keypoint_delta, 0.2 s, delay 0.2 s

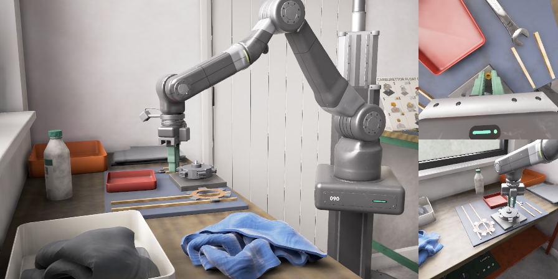R -103 266 1148, 0 100 0, 27 0 96, 13. Camera 312, 0 16 99, 100 1 0

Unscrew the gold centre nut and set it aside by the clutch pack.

R500505500504500513497500488
